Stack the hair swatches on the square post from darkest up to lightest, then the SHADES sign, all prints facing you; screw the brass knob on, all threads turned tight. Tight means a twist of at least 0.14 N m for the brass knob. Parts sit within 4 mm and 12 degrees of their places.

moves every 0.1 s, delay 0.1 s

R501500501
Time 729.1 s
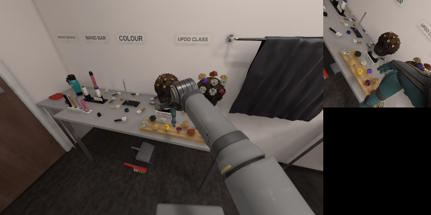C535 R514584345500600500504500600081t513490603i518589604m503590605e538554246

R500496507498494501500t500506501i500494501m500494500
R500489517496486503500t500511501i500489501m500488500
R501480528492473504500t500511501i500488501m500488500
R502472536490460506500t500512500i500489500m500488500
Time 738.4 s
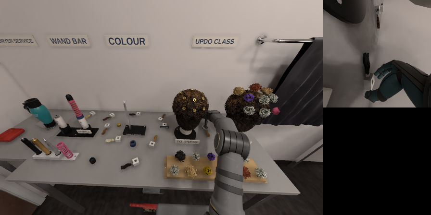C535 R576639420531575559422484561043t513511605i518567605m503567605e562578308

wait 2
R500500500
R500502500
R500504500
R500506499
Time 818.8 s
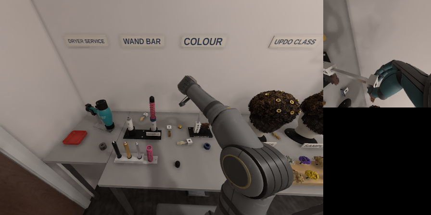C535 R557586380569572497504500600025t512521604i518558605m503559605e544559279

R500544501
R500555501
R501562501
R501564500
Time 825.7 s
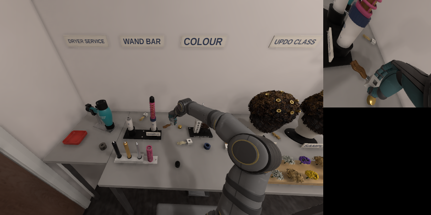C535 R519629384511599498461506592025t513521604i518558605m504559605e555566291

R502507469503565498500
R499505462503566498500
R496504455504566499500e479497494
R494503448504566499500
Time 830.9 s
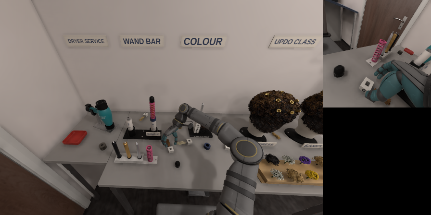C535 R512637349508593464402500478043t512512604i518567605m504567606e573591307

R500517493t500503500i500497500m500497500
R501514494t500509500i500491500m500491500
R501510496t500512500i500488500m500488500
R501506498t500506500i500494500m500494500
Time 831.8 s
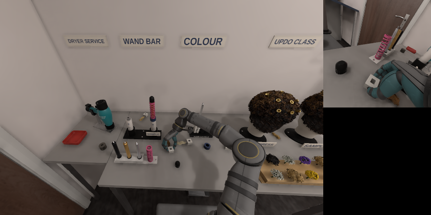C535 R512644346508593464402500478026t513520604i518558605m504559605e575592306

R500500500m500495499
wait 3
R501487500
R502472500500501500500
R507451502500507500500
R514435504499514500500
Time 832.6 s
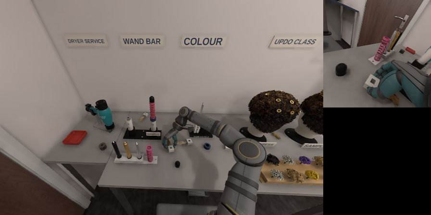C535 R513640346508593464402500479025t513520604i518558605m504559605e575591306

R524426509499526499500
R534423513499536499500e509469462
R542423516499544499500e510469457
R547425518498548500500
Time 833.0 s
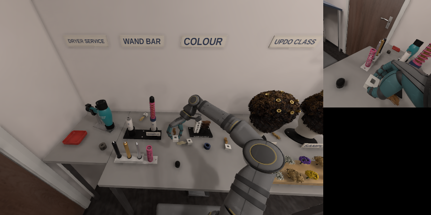C535 R519618349499593463400501505025t513520604i518558605m504559605e576583298

R551426520498551500500
R552428522498553501500
R553430524499555501500
R553434527499556501500
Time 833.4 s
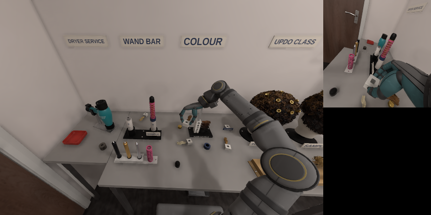C535 R530595356480592467416501555025t513520604i518558605m504559605e574572286

R552440533500557500500
R551447540501557500500
R548462548502556499500
R544477550503552498500
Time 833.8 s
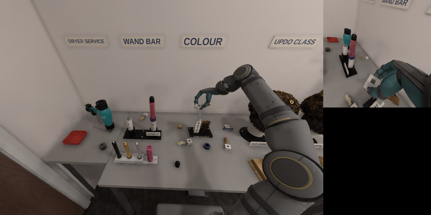C535 R545577366464592483461502592025t513520604i518558605m504559605e569566280

R532497541502539498500
R521511528502525499500
R511515515501513499500
R505513507
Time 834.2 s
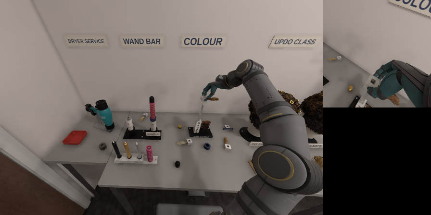C535 R555575379462593500500500600025t513520604i518558605m504559605e564564282

hold
hold
hold
hold
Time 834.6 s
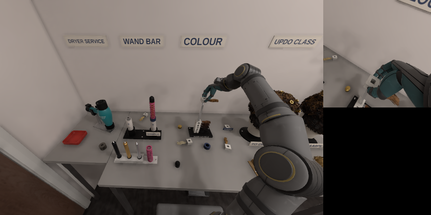C535 R556578380462593501504500600025t513520604i518558605m504559605e564564281

hold
hold
hold
R499500500
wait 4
R500502501
R500504502
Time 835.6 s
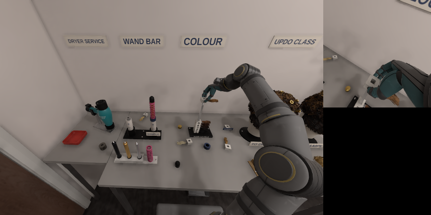C535 R556578380463593501504500600025t513520604i518558605m504559605e564564281

R500507502
R501509501
R501511500e504501495
R500512500
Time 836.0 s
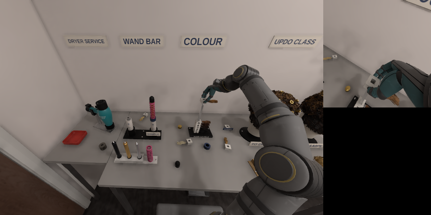C535 R556580380463593501504500600025t513520604i518558605m504559605e564564280

R500514500
R500518500
R500526501
R500536501
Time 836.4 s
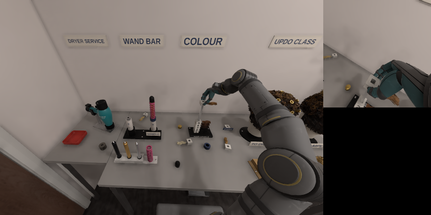C535 R556584380463593501504500600025t513520604i518558605m504559605e565564279

R500547501
R500554500
R500557500
R500555500
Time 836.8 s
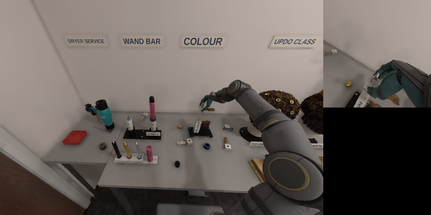C535 R556596380463593501503500600025t512520604i518558605m504559605e567564276

R500546500
R499535500t500509498i500494499m500497499
R499522500t500503500i500498500m500499500
Rt500499500i500501500m500501500
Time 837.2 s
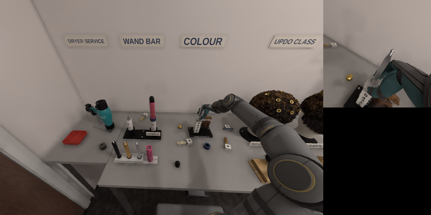C535 R556611380462593501504500600025t512520604i518558605m504559605e569565275

R500505500t500499500i500501500m500501500
Rt501498500i500502500m500502500
Rt501498500i500503500m500503500
Rt501495500i500505500m500506500
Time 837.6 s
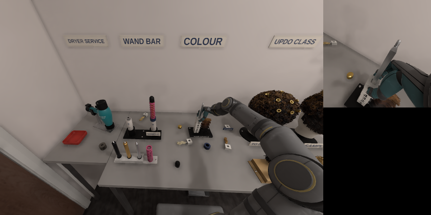C535 R555614380463593501504500600029t512518604i518560605m504560605e569565275

R500500500i500505500
Rt500496500
R501499500
R508493500t500498500i500502500m500502500e505503499
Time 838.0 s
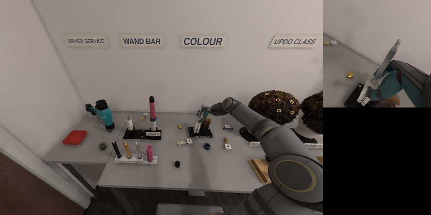C535 R556614380463593501504500600039t513514604i518565605m504566605e569565275

R517485499m500501500
R529476498500499500500
R539470494500496498500
R549469483501485491500
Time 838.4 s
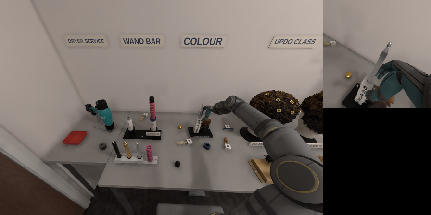C535 R559610380463593501503500600042t513512604i518566605m504567605e571566275

R556474470502473483500
R558490456506460475500
R557508446509451471500
R552523443513447470500e528516463
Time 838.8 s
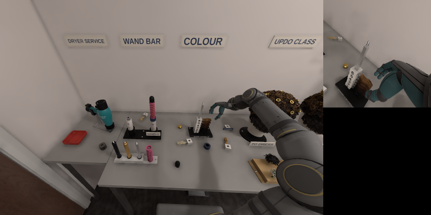C535 R575603373475597497482499598042t513512604i518567605m504567605e576569274

R546531444515448472500e529520457
R537531452515455477500
R528526462513465483500
R518517476509477489500
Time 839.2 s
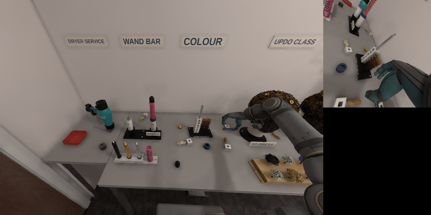C535 R590610357504600506435498576042t513512604i518567605m504567605e584574262

hold
R504504495
hold
hold
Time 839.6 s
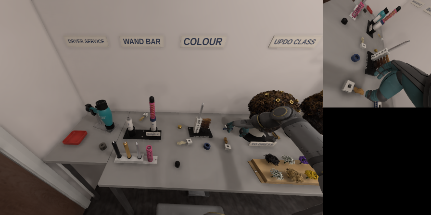C535 R595615351512598516421500561042t513512604i518567605m504567605e587577257

R500500500500500500500
hold
B500501500
B500509500
B501522500
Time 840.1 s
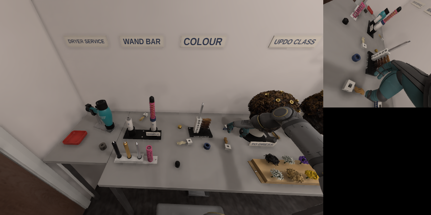C535 R595615351512598516421500561042t513512604i518567605m504567605e587578257

B501532500
B501531499
B501519499
hold
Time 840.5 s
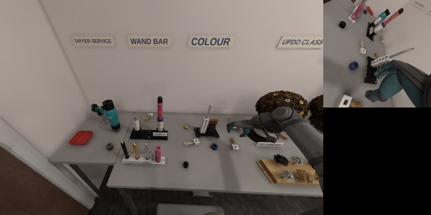C535 R597615346512598516421500561042t513512604i518567605m504567605e590578252

hold
hold
hold
hold
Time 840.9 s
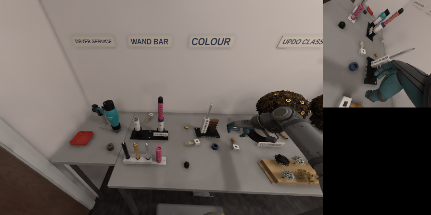C535 R598615346512598516421500561042t513512604i518567605m504567605e590578252

R505506493503493498500
R512514486507486495500
R520526478512477493500
R525536475515473492500
